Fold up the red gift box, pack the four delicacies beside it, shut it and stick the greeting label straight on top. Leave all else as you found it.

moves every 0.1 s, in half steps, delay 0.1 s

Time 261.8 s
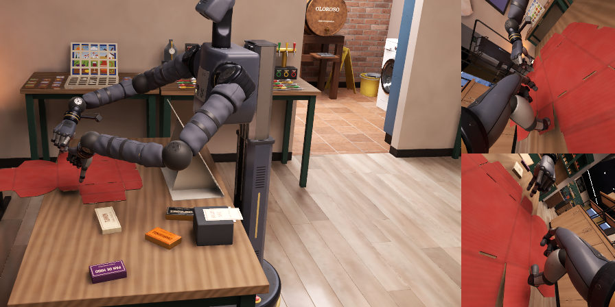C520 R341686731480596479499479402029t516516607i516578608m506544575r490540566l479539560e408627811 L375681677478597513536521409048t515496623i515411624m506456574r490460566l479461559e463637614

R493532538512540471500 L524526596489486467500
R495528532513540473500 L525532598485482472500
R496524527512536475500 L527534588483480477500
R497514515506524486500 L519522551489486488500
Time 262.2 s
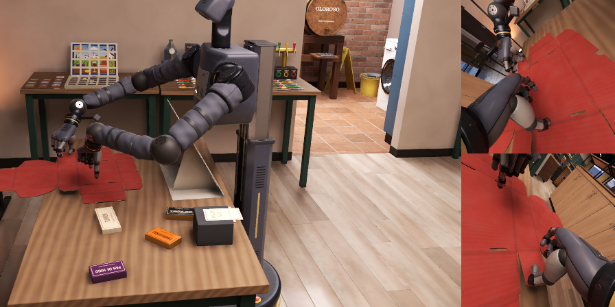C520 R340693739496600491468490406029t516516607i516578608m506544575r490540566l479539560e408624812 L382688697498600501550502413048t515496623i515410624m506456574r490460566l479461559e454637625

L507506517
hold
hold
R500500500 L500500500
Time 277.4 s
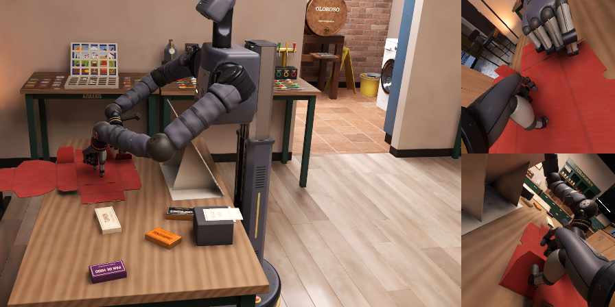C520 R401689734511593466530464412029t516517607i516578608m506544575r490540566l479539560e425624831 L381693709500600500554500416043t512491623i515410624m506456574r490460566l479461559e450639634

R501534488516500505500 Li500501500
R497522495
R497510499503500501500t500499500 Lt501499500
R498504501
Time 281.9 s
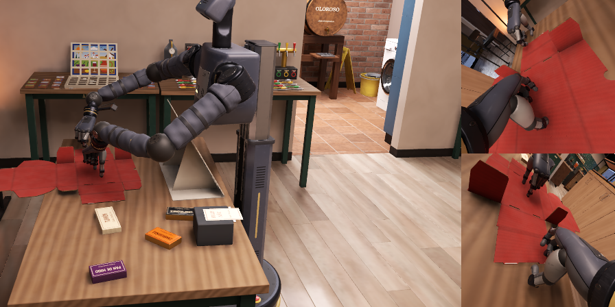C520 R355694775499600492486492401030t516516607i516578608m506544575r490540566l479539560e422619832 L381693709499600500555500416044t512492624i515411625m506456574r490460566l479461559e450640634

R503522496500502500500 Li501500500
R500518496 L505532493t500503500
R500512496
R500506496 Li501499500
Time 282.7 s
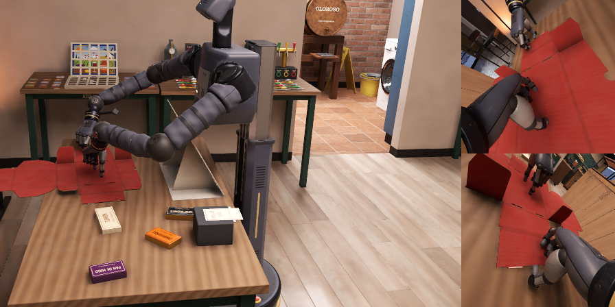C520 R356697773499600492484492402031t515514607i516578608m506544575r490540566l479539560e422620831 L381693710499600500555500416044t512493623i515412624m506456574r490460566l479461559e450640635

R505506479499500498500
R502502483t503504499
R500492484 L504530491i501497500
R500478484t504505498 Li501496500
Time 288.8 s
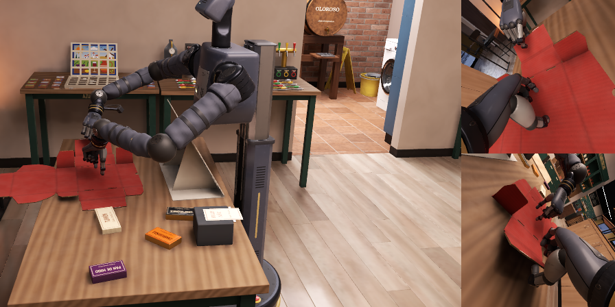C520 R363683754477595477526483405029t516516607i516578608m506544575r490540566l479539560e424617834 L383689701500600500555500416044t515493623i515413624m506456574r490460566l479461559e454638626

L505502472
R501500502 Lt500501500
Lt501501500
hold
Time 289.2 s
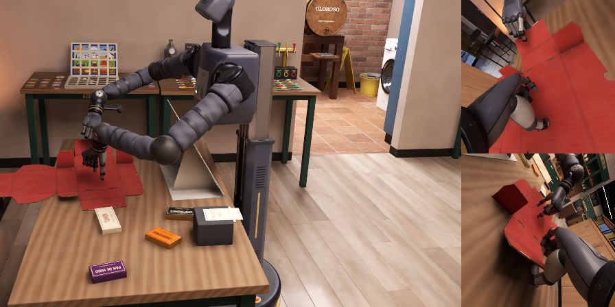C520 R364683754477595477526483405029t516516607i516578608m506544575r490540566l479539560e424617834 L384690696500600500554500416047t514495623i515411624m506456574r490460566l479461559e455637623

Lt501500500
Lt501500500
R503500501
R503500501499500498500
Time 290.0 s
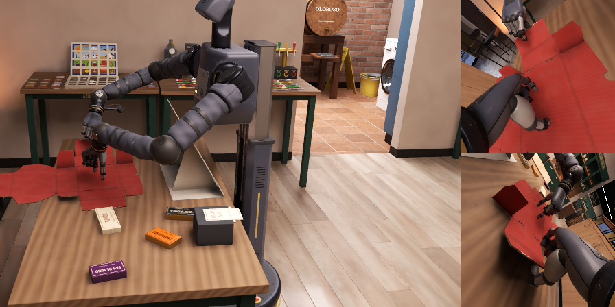C520 R364683754478595477526483405029t516516607i516578608m506544575r490540566l479539560e424617834 L384690696500600500554500416047t515496623i515411624m506456574r490460566l479461559e455638624

R502520499497500499500 L502536499
R502520495496498500500 L500532500
R505526479496498500500 L502536499t498499500i499498500
R508530464495498498500 L503536496
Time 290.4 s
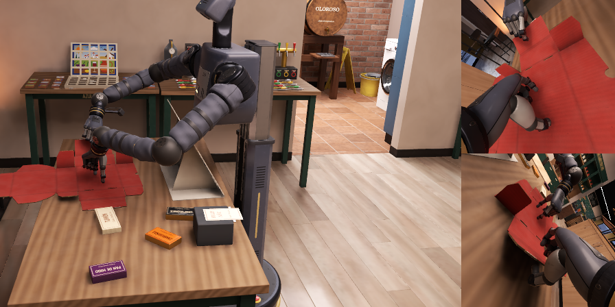C520 R365687753478594475526481405029t516516607i516578608m506544575r490540566l479539560e423620832 L384693697499600500554500416048t515497623i515413624m506456574r490460566l479461559e455639625

R509520459494498497500
R509508459495498498500e492508489 Lt498498500i500496500
R508496464497500499500t500499500
R505484468 Lt498497500i500495500
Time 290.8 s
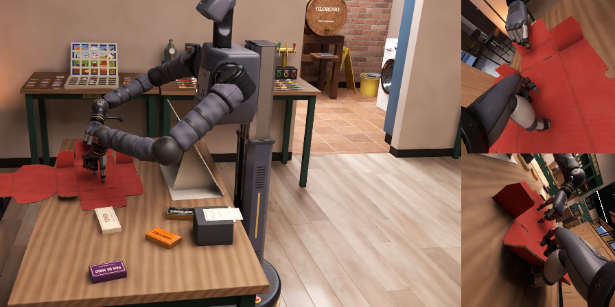C520 R368690745479593471527477407030t516516607i516578608m506544575r490540566l479539560e422622830 L384693697499600500554500416048t515497623i515413624m506456574r490460566l479461559e455639625

R502476474502500499500
R502470478504500500500t500501500 Lt498497499i500494500
R503470476507502501500 Lt498496499
R504472473511502499500
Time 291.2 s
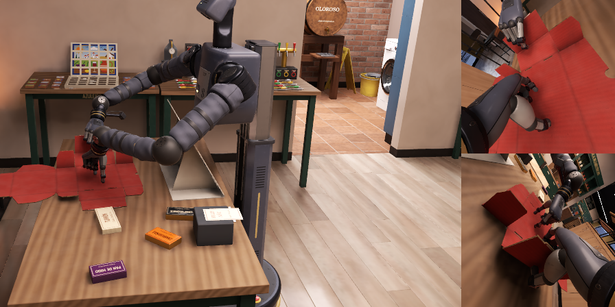C520 R369684741478594473527479406031t516514607i516578608m506544575r490540566l479539560e420619830 L384693697499600500554500416048t515497623i515413624m506456574r490460566l479461559e456639625

R504474466518502495500t500503499l501499500 Lt497496500i499494500
R507476458523502492500 Li499494500
R509478450528502489500
R511484444533502489500l500499500
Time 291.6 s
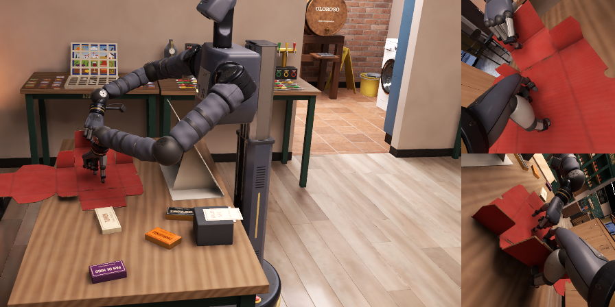C520 R372677734481597487526492404030t515515607i516578608m506544575r490540566l479539559e413616825 L384693696499600500555500416047t514496623i515412624m506456574r490460566l479461559e456639625

R510492442535500490500t501502499r500500501e442490431 Lt499497500i500493500
R510498447534500491500
R503500467522500495500 Li500493500
hold
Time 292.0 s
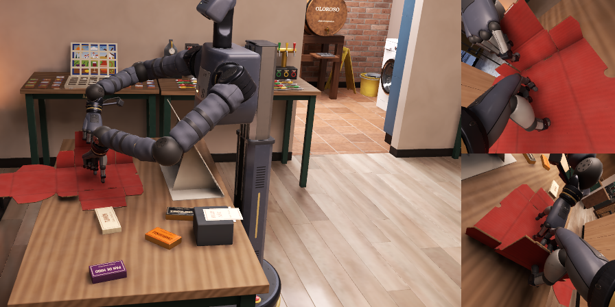C520 R375675724487598511526514404029t516516607i516578608m506544575r490540566l479539559e403615811 L384693696499600500554500416047t515496623i515411624m506456574r490460566l479461559e456639625

R495500498
hold
hold
hold
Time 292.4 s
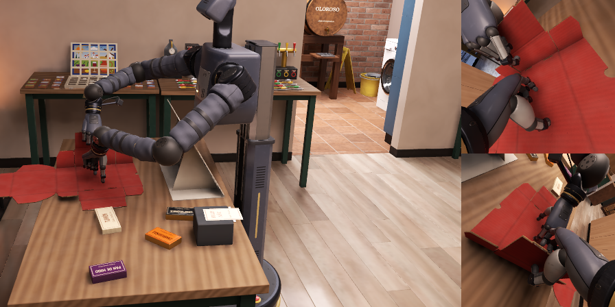C520 R375675724487598512526516405029t517517607i516578608m506544575r490540566l479539560e403615811 L384693696499600500554500416047t515496623i515412624m506456574r490460566l479461559e456639625

hold
Rt499500500 Li500492499
hold
hold
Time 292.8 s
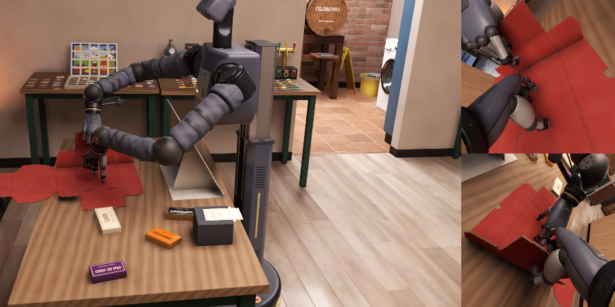C520 R375675724487598512526515405030t516516607i516578608m506544575r490540566l479539560e403615811 L384693696500600499555500416050t515496623i515407624m506456574r490460566l479461559e455639625

R486490524484502504500i501492500
R478478548469502505500t500503499i500497499m500500499r500500499 Lt498497500i500498500
R476474561465500507500t500511498i501492497m500500497r500501498l500501498 Li499499500
R478474560468500508500t501519495i502487494r500500497l501500497 Li499500501
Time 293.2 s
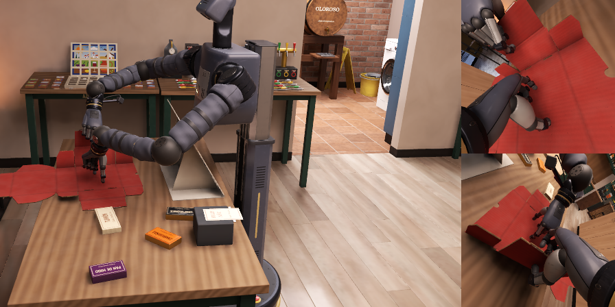C520 R372671731483598495525499403024t516519606i517572607m506544574r490540566l479539559e411614823 L384693696500600499555499416050t515496623i515407623m506456574r490460566l479461559e455639625

R477470551473500508500t503524491i504480491m500500497r500500497l501500497 Li500501501
R478466539478498505500t503518493i503485494m500500497r500500497l501500497
R473464517484498504500t503516494i502489497m500500497r500500497 Li500501500
R461470491490500503500t499489505i497511508m500500502r500500502l500500502 Li500502500
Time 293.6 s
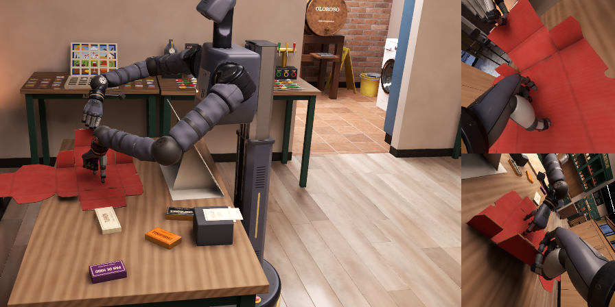C520 R368663739478595478526484405000t519539601i520556601m506544570r490540562l479539555e419611832 L384693697500600499554500416050t515496623i514407624m506456574r490460566l479461559e455639625

R443486458496502502500t498485505i497513508m500500505r500500502 Li501503500
R433512434502502504500t498486505i497512506e447520435
R427534428506502506500m500500502r500500502l500500502e443520424 Li501504501
R425550432511504508500i500499499 Li501505501
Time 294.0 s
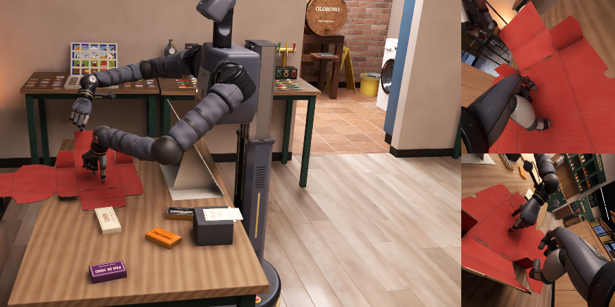C520 R355663728474594478526484405014t517527606i517567608m506544574r490540564l479539558e409615820 L384693697500600499555499416050t515497624i515407624m506456574r490460566l479461559e455638625

R420564441514508509500t500501500 Lt499496500
R424564452514510509500 Li501506501
R451544472510506506500 Li501507501
Lt499495500
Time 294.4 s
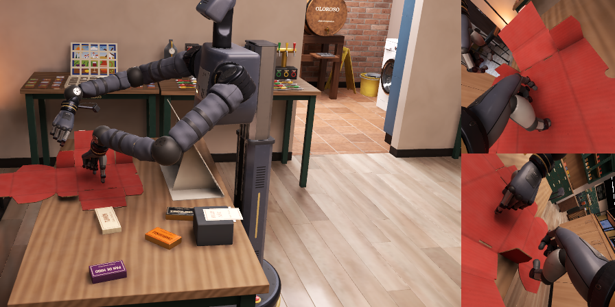C520 R341674718469594487522494403013t517527606i517567608m506544574r490540566l479539559e401620803 L383693697500600500555500416050t515497624i515408624m506456574r490460566l479461559e455639625

Li501507501
Li500508500
Lt499494500
R495506498 Li501509500
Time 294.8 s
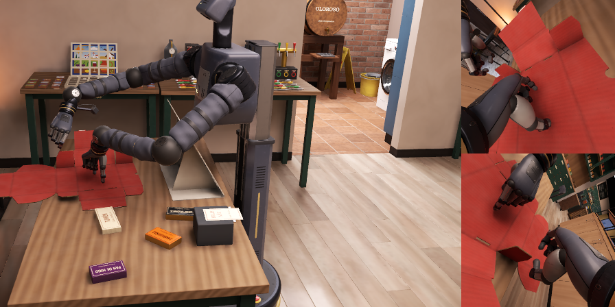C520 R341674718468594488521495402013t517527606i517567608m506544574r490540566l479539559e401620803 L384693697500600499554500416050t515497624i515409624m506456574r490460566l479461559e455639625

R495514498t500504500i500495500 Lt499493500i501509501
R494530497
R495542496i500495500 Lt499492500i501510501
R495544496t501502500i501495500
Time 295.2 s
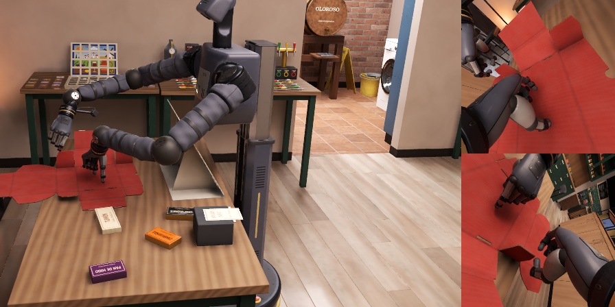C520 R341679718468594488522495402007t517531606i518562608m506543574r490540566l479539559e401622802 L383693697500600499554500416050t515497624i515409624m506456574r490460566l479461559e455639625

R494544497t500502500i500495500 Lt499491500
R495544496t500502500i500495500 Li501511501
R496536497t500503500i501495500 L503532494t500490500
Rt500499500i500495500 L503528494
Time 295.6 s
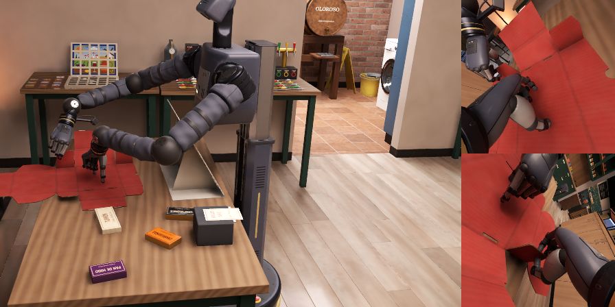C520 R340687717468594488521495402004t517531607i518557608m506544573r490540566l479539559e402626799 L384693697499600499554500416050t515497624i515409624m506456574r490460566l479461559e455639625

R497512499i501495500 L503524494t500489500i501512501
Rt501502499i500499499 L503518494
R498510496500500500500t501507497i501497497m500499499r500501499l500500499 L503514496t500489500
R499506498t501511495i501494494m500500497r500500497l500500497 L503510496i501510500
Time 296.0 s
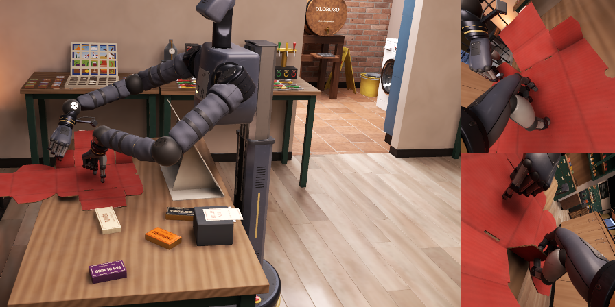C520 R340688717467594488521495402002t517532607i519553607m506545573r490540565l479539559e402626799 L384693697499600500554500416043t515492624i515413625m506456574r490460566l479461559e456639625

Rt502514493i502491494m500500497l501500497 L503504496
R500504496m500500497r500500497l501501497 L503500496i501504500
R502502495500500500500t501512495i501493498m500500497r500500497l501501498 L501496497i501501500
R501502497m500500497l500501498 L502490499t500507500i501498500
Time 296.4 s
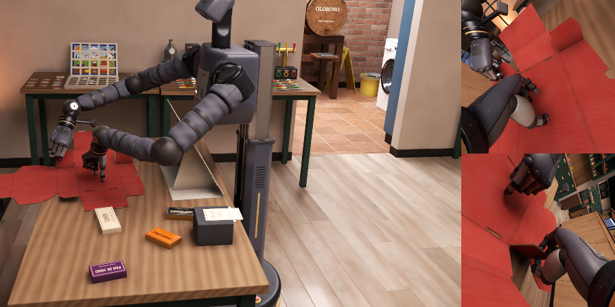C520 R340688717468594488521495402000t517535605i520550605m506546570r490540562l479540555e402626799 L384693696500600500554500416033t515486624i516420625m506456574r490460566l479461559e456639624

R494502501500502500500i501493497m500500497r500500497l500500498 L500490500t499509500i499493500
R479504502500504500500i501493496m500500497l500500498e493494488 Lt499509500i499493500
R463504504500508500500m500500497r500501497l500501498 Li499494500
R454504507500508500500
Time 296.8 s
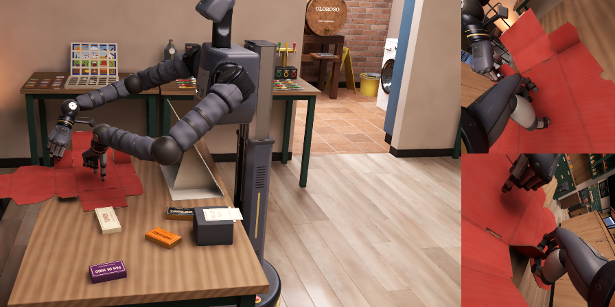C520 R336688717467594489519495402000t517535606i520550605m506546567r491540559l479540553e401625797 L384691696500600500555500416046t514495624i515412625m506456574r490460566l479461559e456638624

R455504509500508500500
R461504507500508500500t502512493m500500498r499501499l500501499
R472502506500506500500
hold
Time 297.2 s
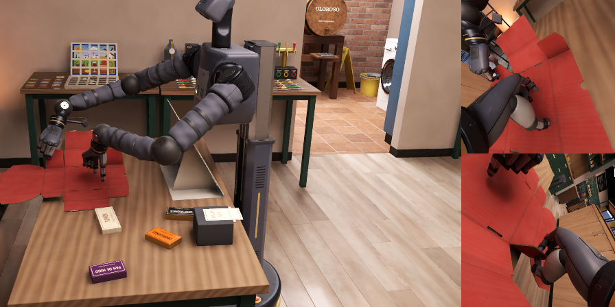C520 R328688719467594490514495401000t517535606i520550605m506547565r490541557l478542552e399625791 L384691696500600500554500416047t514496624i515411625m506456574r490460566l479461559e456638624

Rm500499498r500501499
R500502500
hold
hold
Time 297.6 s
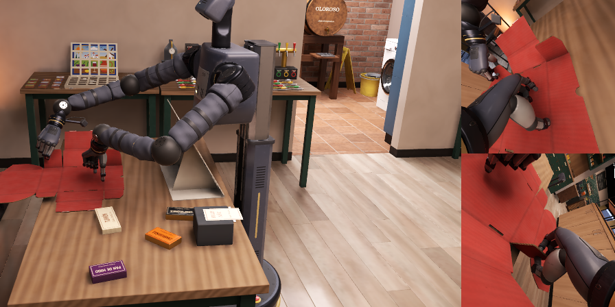C520 R327688719467594491513495401000t517535606i520550605m506546564r490542556l478542551e399625791 L384691696500600500554500416047t514496624i515411625m506456574r490460566l479461559e456638624

Rr500501499 L500500500t501500500i500500499
R499494498t501506497i501497498 L500492500t501496495i500508486
R499484498t500499500i500500501m500500501r500499500 L500486500t502490487i501511483
R500462500t500498500i500502500m500500501r500499500 L500490500t501489489i500506494
R503444501t500497500i499503500m500501500 L502496499499500503500t500492496i500504501m500500499r500500498l500500499
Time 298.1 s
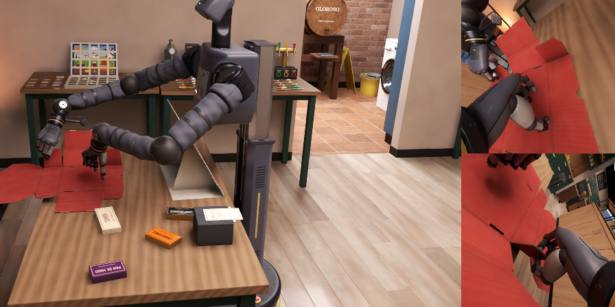C520 R327686719467594491514495401000t518534607i520550606m506546565r490542556l478542551e399624793 L384689696500600500554500416035t516488616i516421611m506456574r490460566l479461559e455637623

R509442500502502499500t500496500i499504500m500500499 L512498498499494510500t500499495i500501497m500501500r500501500l500500501
R520454499t499493500i498512501m500499501r500499502l500499502 L525500496499486519500t499499498i500503497r500500499l501500500
R533472498502502495500t498486501i497520502m500497505r500499506l501498503e502478529 L539490488501480531500t500493497i501506497m500500497r500499498l501500498
R546486496501504493500t497483507i496526507m500499504r500499506l501498505 L546476480499476541500t500501500i500498500m500499500r500499500l501500500
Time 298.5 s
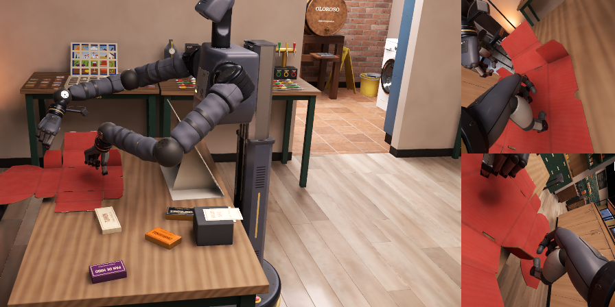C520 R330675719467594492513496401010t517528607i518559606m506546565r490541557l478541552e399618798 L387689695490599498560505420029t516484610i516424610m506457574r490460565l479461559e463641618

R557494492501506490500t498482514i497526517m500499507r500499503l500500504 L543464466502476546500t500497499i500503498m500500499r500500499l500500499
R565502490503508485500t499486515r500500502l500499502 L532460449504482546500t500504496i500496497m500500502r500500502l500500502
R568510484503510480500t500491509m500499504r500500502l500500502 L507468424507494535500
R566518476505510479500r500500502 L477478408508504523500
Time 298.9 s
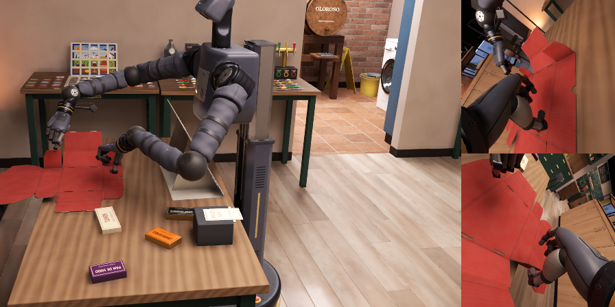C520 R343674717476597495507497400045t515507622i515589623m506544573r490540562l478539557e400617804 L394681686459591498566528430027t516482608i516424608m506457573r490460565l479461559e484645608

R552522474504510482500m500500501r500500502l500500502 L453492412507510508500
R538522477501508486500m500500501r500500502 L441504425506514494500
R531520481501506488500r500500502 L438508436503512489500
R525518482500504491500l501500501 L445510448501506488500e432408484
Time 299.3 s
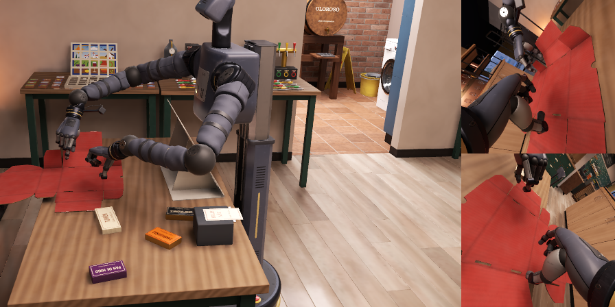C520 R355679712488599498500498400047t515505623i515589624m506544574r490540565l478539559e400619802 L384680668456589506559534427030t516484607i516422607m506456574r490459566l479461560e478627598

R520514482501502493500 L453512459501504488500e436422498
R517514484501502493500 L454512461500502487500e451460510
R517516484501502493500e496502488 L450516461499502485500e467506522
R521522480501502493500 L433524456497502481500
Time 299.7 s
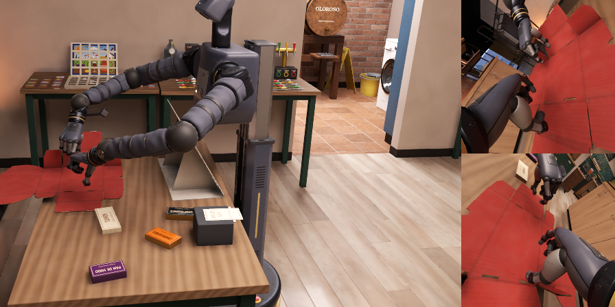C520 R359682708494600499497499400047t515505623i515589624m506544574r490540566l479539559e400620800 L373683659464593506560528425030t516484607i516422607m506456574r490459566l479461560e467618600

R524524473501504493500 L418532449497498477500
R522524474 L424530457497496477500
R516518480501502497500 L442526468497494481500
R517514484501500497500 L449522473495494487500
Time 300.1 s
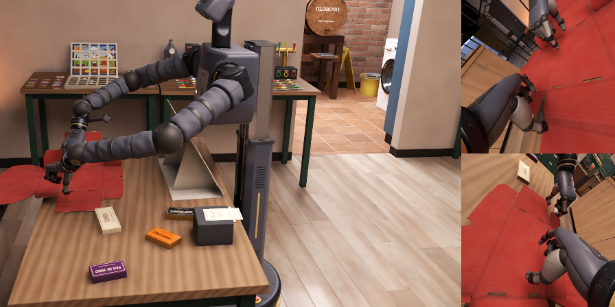C520 R364687703498600500495500400047t515505623i515589624m506544574r490540566l479539559e399622796 L358689649480598504564516425030t516484607i516422607m506456574r490459566l479461560e453623614

R517512484501500497500 L451522472495494487500
R509510488 L464516479496496488500
hold
R502500499
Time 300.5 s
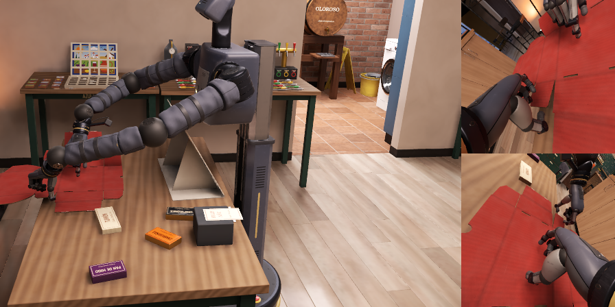C520 R367690700500600500495500400047t515505623i515589624m506544574r490540566l479539559e399624794 L349693645489599502568509427030t516484607i516422607m506456574r490459566l479461560e444623627

L503500496498498501500
L501500497
hold
R498500501499500498500
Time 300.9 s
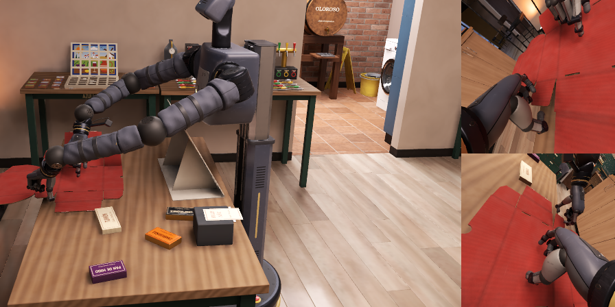C520 R367689700500600500495500400047t515505623i515589624m506544574r490540566l479539559e399624794 L349693644488599501568509427030t516484607i516422607m506456574r490459566l479461560e444623627

R500504500 L500502500
R504516498 L502508499
R504530498500502500500 L501516497498502501500
R503536496 L499520498498504501500
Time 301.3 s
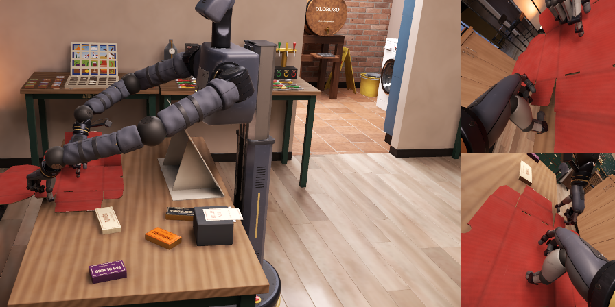C520 R367692700500600500495500400047t515505623i515589624m506544574r490540566l479539559e400626793 L349694644488599501568508427030t516484607i516422607m506456574r490459566l479461560e443624628

R503532496 L499516498
R503532501t499501500 L497510499
Rt499502500i500502500 L496508500501502502500
Rt499503500 L495506512498506505500i500500501
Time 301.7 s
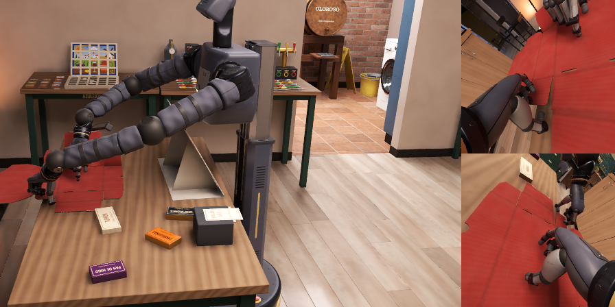C520 R367693699499600500494500400049t515502623i515588623m506544574r490540566l479539559e400626792 L349696644487599500567509426030t516484607i516422607m506456574r490459566l479461560e442625631

Ri500502501 L494504522498512508500
Rt498504500i501503501 L495502528498514508500
Rt499505500 L494502526498512508500
L494504514
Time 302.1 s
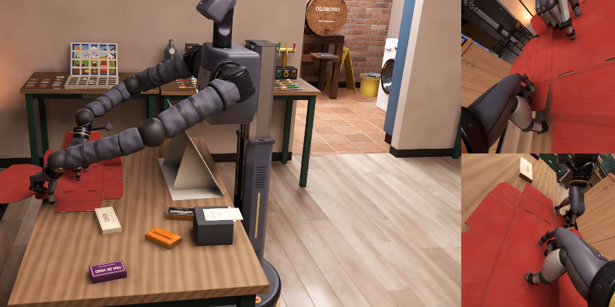C520 R367693699500600500494500400049t515502623i515588624m506544574r490540566l479539559e400626792 L349696649481598500559511420030t516484607i516422608m506456574r490459566l479461560e444626630

R504532503i501504501 L495502503502504504500
Rt498505500i500504501 L497492506506512511500
L499480514509518518500e515506478
Rt498506500i500504500 L500470521512524523500e517506477
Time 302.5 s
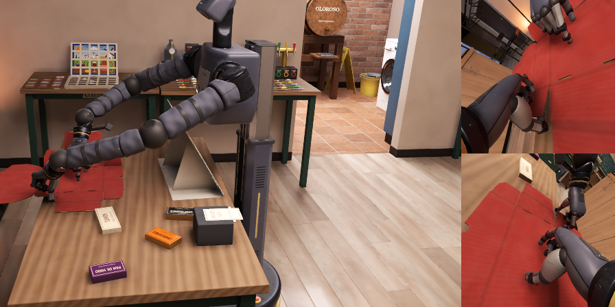C520 R367693699500600499494499400048t515503623i515588625m506544574r490540566l479539559e400626792 L349694652474597504552517417030t516484607i516422608m506456574r490459566l479461560e445628628

Rt498506499 L498464526513526525500
Ri501505499 L498466530512526523500
L497470533511526521500
Rt498506499 L496476539510526519500t501500500
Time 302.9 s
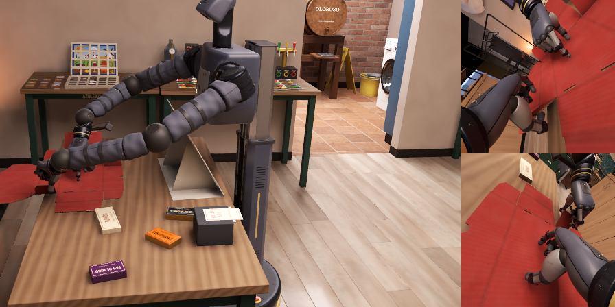C520 R367693700500600500494500400048t515504623i515589624m506544574r490540566l479539559e400626792 L349686659459590518531532411030t515484607i516422608m506456574r490459566l479461560e448630626

Ri501504500 L493480542509524518500
L489488547506516511500
L487502548
Rt499504500 L484520547499500498500
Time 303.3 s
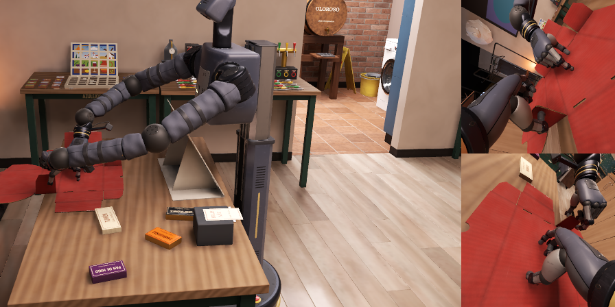C520 R367693700500600500494500400046t514505623i515589624m506544574r490540566l479539559e400626792 L348681669453583529514540409030t516484607i516422608m506456574r490459566l479461560e445631632

L486536542494496497500
L487544530487494493500
L490546519483492493500
L491542512484492495500
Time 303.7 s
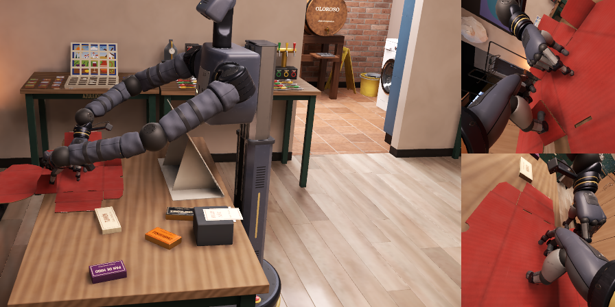C520 R367693700500600500494500400046t514505623i515589624m506544574r490540566l479539559e400626792 L346688677455587522518533407030t516484607i516422608m506456574r490459566l479461560e443632638

Rt499503500 L494534506488494495500t499500500
L496520500
hold
L495506496
